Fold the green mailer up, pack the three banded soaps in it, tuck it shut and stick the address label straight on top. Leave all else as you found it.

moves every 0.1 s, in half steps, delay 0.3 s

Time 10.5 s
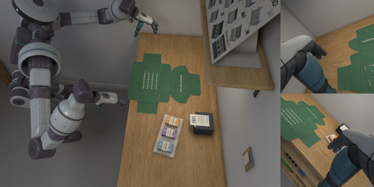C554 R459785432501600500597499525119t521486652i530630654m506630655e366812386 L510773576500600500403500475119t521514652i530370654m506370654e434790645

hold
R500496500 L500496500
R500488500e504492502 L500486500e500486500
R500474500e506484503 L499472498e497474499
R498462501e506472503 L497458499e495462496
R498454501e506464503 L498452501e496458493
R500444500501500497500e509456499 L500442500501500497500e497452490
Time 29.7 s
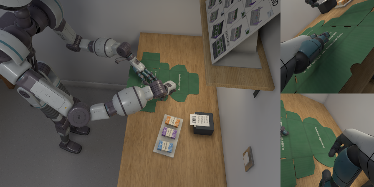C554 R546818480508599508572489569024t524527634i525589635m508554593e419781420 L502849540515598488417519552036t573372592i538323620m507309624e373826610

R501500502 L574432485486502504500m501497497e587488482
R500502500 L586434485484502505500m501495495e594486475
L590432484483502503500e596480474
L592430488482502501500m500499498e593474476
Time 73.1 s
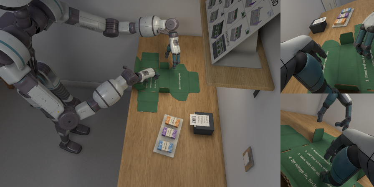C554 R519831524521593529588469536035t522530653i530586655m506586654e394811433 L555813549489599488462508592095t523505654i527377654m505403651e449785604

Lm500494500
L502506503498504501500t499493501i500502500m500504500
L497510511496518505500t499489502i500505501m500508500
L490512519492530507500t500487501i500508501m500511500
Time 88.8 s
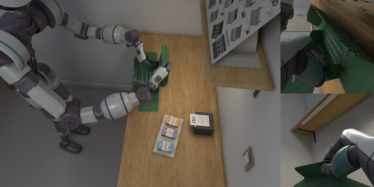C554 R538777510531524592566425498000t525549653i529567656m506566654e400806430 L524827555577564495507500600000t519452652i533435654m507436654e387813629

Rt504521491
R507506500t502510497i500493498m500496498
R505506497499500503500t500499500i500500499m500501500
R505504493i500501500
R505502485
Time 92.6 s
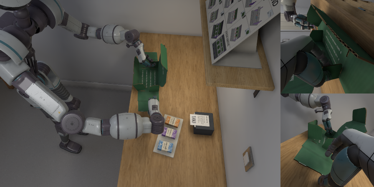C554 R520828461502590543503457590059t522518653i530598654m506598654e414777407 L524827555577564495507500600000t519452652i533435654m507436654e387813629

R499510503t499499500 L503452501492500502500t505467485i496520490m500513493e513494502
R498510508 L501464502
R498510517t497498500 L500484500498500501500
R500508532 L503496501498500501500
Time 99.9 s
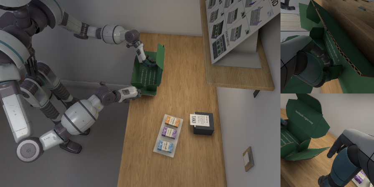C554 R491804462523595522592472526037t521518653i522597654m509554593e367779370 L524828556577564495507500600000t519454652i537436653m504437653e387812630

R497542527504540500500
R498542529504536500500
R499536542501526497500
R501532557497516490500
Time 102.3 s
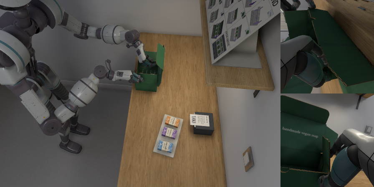C554 R496816507567574510571440463038t521518653i521597654m509554593e364825430 L524828556577564495507500600000t519454652i537436653m504437653e387812630

hold
Ri501499500
R508506502498498501500i501498499
R507506505487490505500t502502500
R506506506478482510500
R509506508477476516500t501502500
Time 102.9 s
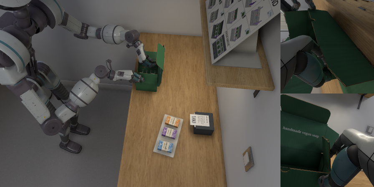C554 R497816507566574510572441464038t521518653i521598655m509554593e365825430 L524828556577564495507500600000t519454652i537436653m504437653e387812630

R513506511481472523500
R514508513486470527500e561454450
R516510512488472530500t499501500e565450453
R517514509490474531500i501499501e564450463
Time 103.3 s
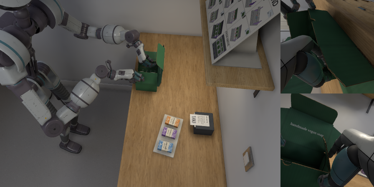C554 R498816507561579507578442479036t523519653i521598654m509554593e370821425 L524828556577564495507500600000t519454652i537436653m504437653e387812630

R517512509492474535500t499499500
R517516509493478536500
R517518506493484539500
R516522504494494541500i501497500
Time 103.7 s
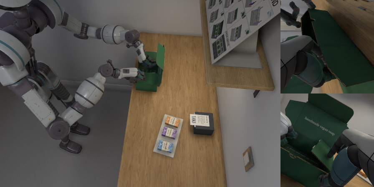C554 R499817509544590509590456500036t522519653i521598654m509554593e382812417 L524828556577564495507500600000t519454652i537436653m504437653e387812630

R517524502492502542500
R515522498492514537500i501496500
R512516493490524531500e547482542
R508514491491530524500e538488541
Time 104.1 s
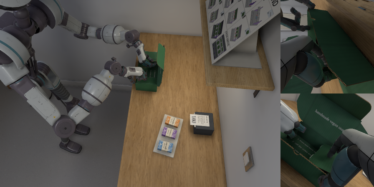C554 R500818511520598508597479511038t522518653i521599655m509554593e394803416 L524828556577564495507500600000t519454652i537437653m504437653e388812630

R509508488489532518500t499502500
R506508490493530511500
R507510492494526506500i499498499
R505512493495516503500i498498499
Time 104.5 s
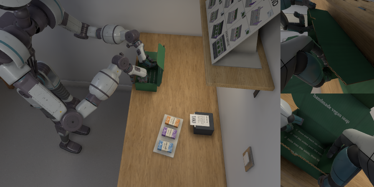C554 R501821510499600501600501498037t522517653i523597655m509554593e404800424 L524828556577564495507500600000t519454652i537437653m504437653e388812630

R505516493
R505520493499504503500i497499500
R502522492499504503500t501503500i496499500
R502518492i496500500
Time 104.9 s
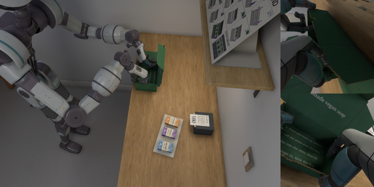C554 R501822509494600498598505481037t520518653i524597655m509554593e406800430 L524828556577564495507500600000t519454652i537437653m504437653e388812630

Ri496501500
Rt501502500
Rt502502500i496502500
R505514493
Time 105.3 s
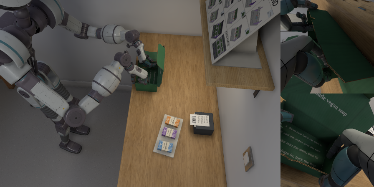C554 R501823509494600498598505480036t520518653i523595655m509554593e406801430 L524828556577564495507500600000t518454652i537437653m504437653e388812630

R505520493i496503500 L505524497
R505526493 L505516497e506502494
R502530492i496504499m499500500 L505508497e509500495
R502534492t502502499i496505499 L505502497e511498498
Ri496506499 L506500499501502506500
R501534490i495507500 L503502498
Rt501502500i495508500m499501501
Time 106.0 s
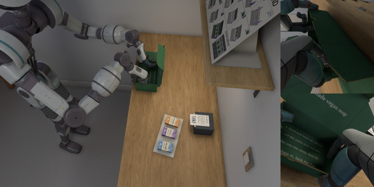C554 R501824509496600498598503480035t521519653i522594655m509554593e405801430 L524828556576564495507500600000t519454653i537437653m504437653e388813629

Ri494509500 L502506496502500503500
Ri494510500
Ri494510500
Rt501502501i494511500
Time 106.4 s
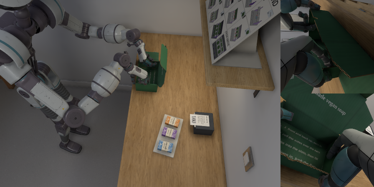C554 R501824509498600498598502480035t522518653i522593654m509554592e405801429 L525827556575566494508500600000t519454653i537437653m504436654e390812629

Ri494512500
Rm499500501
R502534492500502507500i494513499
R502536492499502503500m499500501
R502536492498500501500i493514500
R502536492498500501500t500501500i493515500
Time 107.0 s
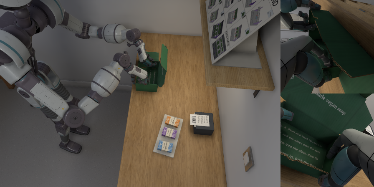C554 R501824509498600498598502480035t522519654i522594654m508554593e405801429 L525827556575566495507500600000t519454653i537437653m504436654e390812629

R502536492498502501500i493516499m500500502
R502538492497502499500t500501499i493517499
R502538492497502499500
R502538492499502498500i493518499 Lt505466485i492515493m502512494
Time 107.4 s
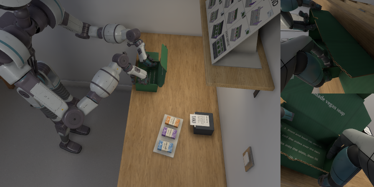C554 R501824509502600498598498480035t522519654i522594655m508555592e403802428 L525827556575566495507500600000t519454653i537437653m504436654e390812629

R504538491499502498500t500502500m499499503
R504538491498502497500t500503500i493519498
R502538492m500498504e490506494 Li495518491m503512493
R502538492498504501500i493518498m500498504
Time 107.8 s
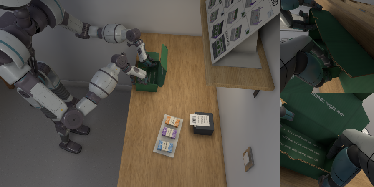C554 R501824509507600497598493480037t522518653i522594655m509556591e402803427 L525827556575566495508500600000t519454653i536437653m504436654e390812629

R502538492i496508499
Rt500508500i500496500m500499501
Rt501514499i502488499m500500497
Rt501519498i502482498m500500497
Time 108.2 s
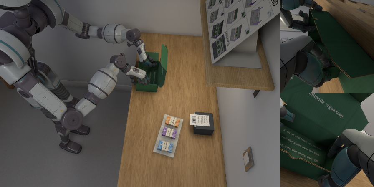C554 R502825509510599496597489481039t521517653i521600654m508555591e402803426 L525827556574567495508499600000t518453652i533436653m504436654e390812629

Rt501518498i502486499m500500497
Rm500500496
Rt500498500i498513502m500497505
Rt499497500m500497507
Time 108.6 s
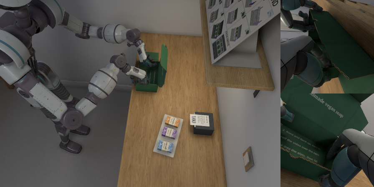C554 R502825508511599495597489480032t521520653i522589653m508556589e402803427 L525827556574567495508499600000t518453652i533436653m505436654e390812629

Rt498496500i498513501
Ri498511500m500499507
Rt500499500i498512500m500500507
Rt500501500i497512500m500500507
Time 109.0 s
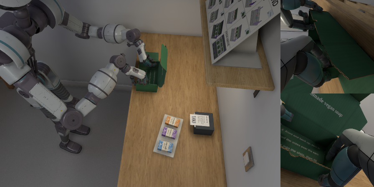C554 R502825508511599495597488479032t522519653i523589654m508555589e401803427 L525827555574567495508499600000t518453652i533436653m505436654e390812629

Ri497512500m500500508 Lt505467486i496517492
Rt500502500i496512500
Ri496512500m500501509
R502530496502498508500i496512500m499501509 L504508502
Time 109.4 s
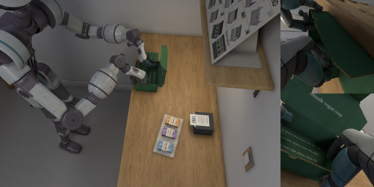C554 R502825508511599495597488479036t521517653i523593654m509554589e401803426 L525827555574567495508499600000t518453652i533436653m505436654e390812629

R503522494502496511500t501503500m499501510 L505512504500500500500
R503516494500496512500i496510499 L505518504
R505510493500496512500 L504526502502500499500
R506504494500496512500t500502500i496507499m500502507 L504532502502500499500
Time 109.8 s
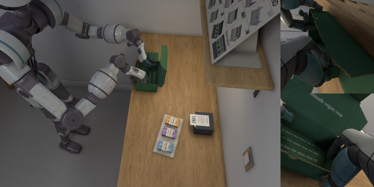C554 R501825508510599495597489480038t521517653i522597655m509553591e402803426 L525827556574567495508499600000t518453652i534436654m505436654e390812629

R504498495500496512500t500501500i497503500m500502506 L504536502t506468486i495515493
R503494498499496510500t500499500i498500500 Lt509467485i495518491m502512494
R505492497494494510500i499497500m500500503 L505530501
R505496501485494511500i499496500m500500496
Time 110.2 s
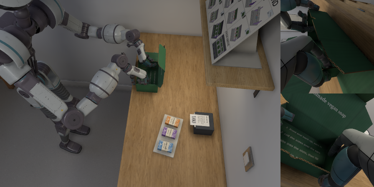C554 R501824508503600495599496484039t522520653i520605654m508553596e404801426 L524828556576565494508500600000t517453652i534437653m505435654e388812630

R507504505477494511500i499495500m500499494
R507518508476494510500i499494500m500500494e534476522
R504526507481496507500i499494500m500500496e523484516
R504526502486502504500i499495500
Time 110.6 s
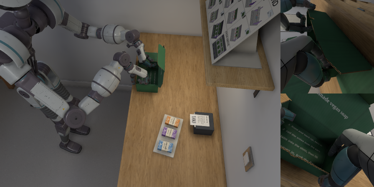C554 R501822507496599490599503488040t522519653i520604655m509554600e408798428 L524829556576564494508500600000t516453652i533437653m505435654e388812630

R503518498491508501500
R504510495497512502500i499498499
R505504493501514502500i499498499
R504500491503514501500
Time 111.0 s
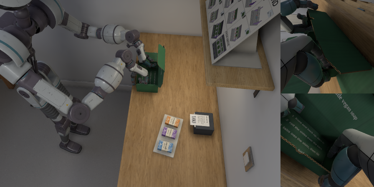C554 R501825508492597476599505490037t522519653i521598655m509554593e413795432 L524829556576564494507500600000t516453652i533438653m505435654e388812630

R503498489504512500500
R503500489503510501500
Ri499500500
R505506493501504502500
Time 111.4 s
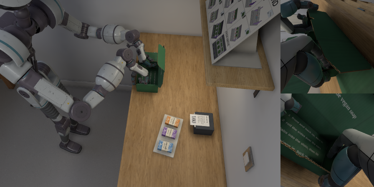C554 R501825508491596475598505482036t522519653i521596654m508554593e413795434 L524829556576564494508500600000t515453652i533438653m505435654e388812630

Rm500500501
Ri499501500
R505500488507500500500i498502500
R507494484513496499500
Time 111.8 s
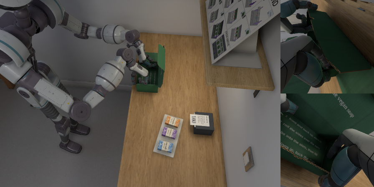C554 R501824508490597477598505480036t522519653i522596654m508554592e413795435 L524829556576564494508500600000t515453652i533438653m505435654e388812630

R508490482521498497500m500501500
R507492484526500497500i498501500
R505500488521502497500
R504508491514504496500
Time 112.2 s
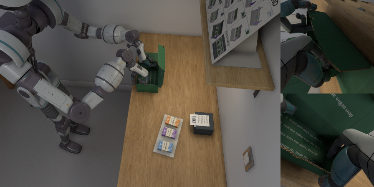C554 R501823507491598481598506482036t522519653i522597654m508554593e412796432 L524829556576564494508500600000t515453652i533438653m505435654e388812630

R504514495508504498500
R504516495504504500500i498500500
R504516495503502501500
Ri498500500m500499500
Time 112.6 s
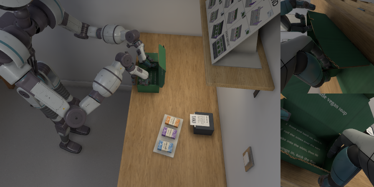C554 R502823506493600495598506483037t522519653i522598655m508555593e407799428 L524829556576564494508500600000t515453652i533438653m505435654e388812630

hold
hold
R504518495t500503500i500497500 L505522501
R504526495t500505500i501495500e495502496 L505514501
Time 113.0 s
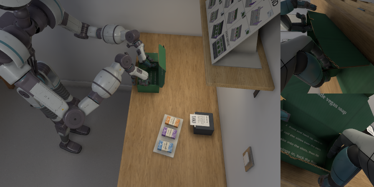C554 R502823506494600497598505483037t522519653i521598655m508555593e405800427 L524829556576564494508500600000t515453652i533438653m505435654e388812630

R501530495i501494500 L505506501
R501532495t499504500i500495500 L505500501
R500532496t499504500i500494500m500501501 L507498500500500504500
Rt500499500 L507498500
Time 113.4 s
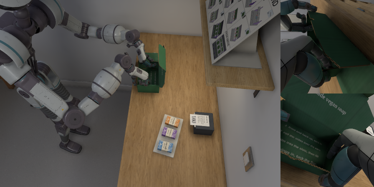C554 R502824506496600497598503483031t522522653i522594655m508553592e405800427 L524828556576565494508500600000t516453652i533438653m505435654e388812630

R499530494t500507499i500492499m500501500
Rt501515497i501485496m500500497
Rt502522495i503480494m500500496
Rt501517497i502488497
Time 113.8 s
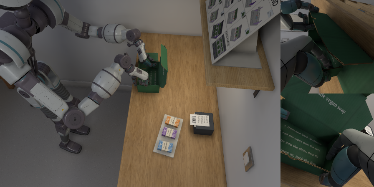C554 R502824505497600496598502483027t521524653i522589655m508553592e405800427 L525828556575566494508500600000t517453652i534438653m506434654e390811630

Rt499497501i498513503m500500503
Rm500500503
Rt499495501m500500504
Rt499498501
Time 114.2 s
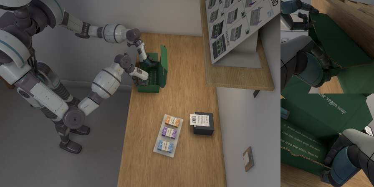C554 R503824505497600496599502483011t522531652i525571650m508555590e405800426 L525827556575566494508500600000t517453652i534438653m506434654e390811630

R504502500500500500500m500501503 L504504500500500500500
Rt500501500i499502501m500502503
hold
R500504500m500500499
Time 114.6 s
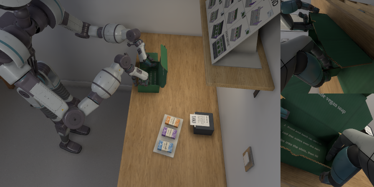C554 R502824505497600496599502483023t521527654i523587654m508553593e405800426 L525827556575566494508500600000t517453652i534438653m506434654e390811630

Lt508467486i495516492m501514494
hold
R491514501503500505500 L496502500
R484526500504502511500i500499499m500500499 L494502501501498502500i501518491m502514493
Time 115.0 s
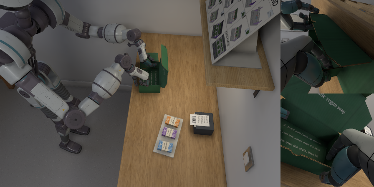C554 R503824505498600495599501483023t521528654i522589655m508555594e405800426 L526827556575566494508500600000t517453652i533438653m505434654e390811630

R481530499
R486532499502502508500
L500504500501500502500t508467486
Rm500498498
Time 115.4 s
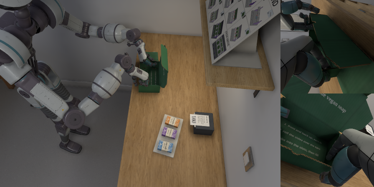C554 R502824505495600497598505483023t521528654i522588655m508555594e405800427 L525827556575566494508500600000t516453652i529437653m504435655e390811630

Rt500499500i499500500
R494526497t500496500i498504500
R492518498t500492500i498509500m500497498 Lt507467485i498517492
R489512493t500492500i498512500 L500500493
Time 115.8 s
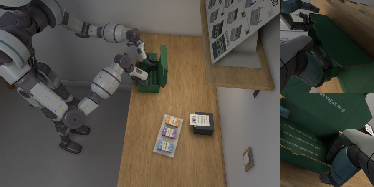C554 R501824505496600497598504483023t521528654i523588654m508556594e404800427 L524827556574567494508500600000t516453652i531437653m504435655e389811631

R481508483502506508500i498513500 L495500484500504500500
R476508467503508505500i497512500 L492500466501506502500
R475508452502508503500i497510499m500498497 L490500450503506501500
R479508440502508503500i498508499e470502457 L490502439502506499500
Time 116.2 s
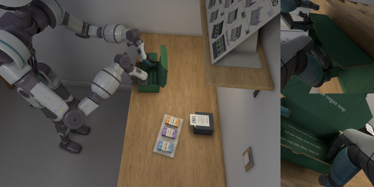C554 R501824505494600497598505483031t521521654i522592655m508555594e405800427 L524827556574567494508500600000t516453652i532437653m504435655e389811631

R483510436m500499498e471498454 L492504435500506500500t505467486i497516492
R485510435500506504500e471498454 L493504437
R485510435i498504500m500500499 L493504437501502502500
R486510436499504503500 L493504437500504500500i500518491e514518460
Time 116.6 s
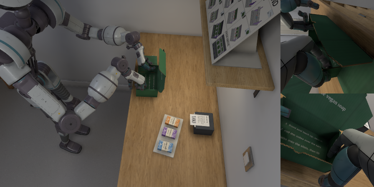C554 R496823496493600498597506478037t521519654i521600654m509553592e400802421 L522827545574567491512500599000t516453652i532437653m504435655e392812628

R489512437501504502500i498503500m500501500 L497502439e514518460
R491516449501504502500i498502500 L497504451500502500500e510512469
R494522466 L499504470i496514493e508506482
R497526483i498501500m500500501 L499504487
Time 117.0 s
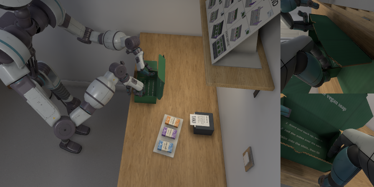C554 R493824483493600498597506476038t521519654i521600654m509553592e394801411 L521827532573567489515500599000t516453652i532437653m504435655e395816620

R498528492i498500500
R497528495
Ri499500500
Ri499499500m499501501 Lt505467485i497516492
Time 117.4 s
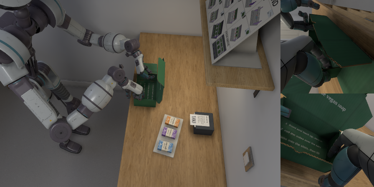C554 R493824478495600497597505475038t521519654i521600654m509554592e391800407 L520827526573567489515500599000t515453652i532437653m504435655e396817616

Rm499501502
Ri499499500
Ri499498500m500501502 Lt507467486i503519491m503513493
hold
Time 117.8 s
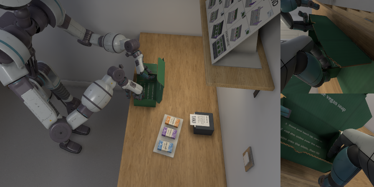C554 R493824478495600497597504475037t521519654i521600655m508554592e390801407 L520827526573567489515500599000t514453652i527437653m504435655e396817616

Ri498497500m500502502 L505500497
Lt505467486i500517492
Ri499497500
hold
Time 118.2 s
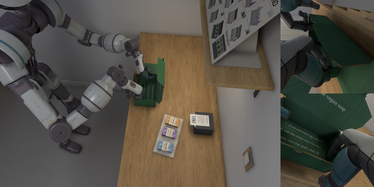C554 R492824478496600497597503475037t521519654i521599655m508554592e390801407 L520827526573567489515500599000t515453652i530437653m507435655e396817616

Ri499496500 Li498516492m500514492
Ri499497499 L503500498t502478492i499510495m500509495
Ri499497499 Lt501495499i501503499m500502499
L503498498t501500500i502500500m500499500
L502496499501500502500t500501500i501499500
Ri499500500 L497488499500500504500m500499500
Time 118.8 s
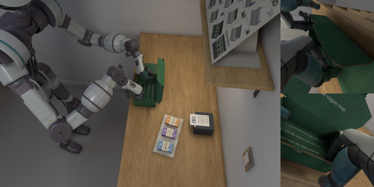C554 R492824478496600497597503475036t521519654i521597655m508554593e390801407 L520827526573567489515500599000t515453652i528437653m507435655e396817616

L488476503498500513500t500500499i500499500
R501524497 L480464505497500518500t501503499i500496500m500497499
R500518500m500501502 L474458506497500523500t503505500i500493501m500491500
R501508502i499501500 L472458507497500523500t505505501i500492501m499491500e520488507
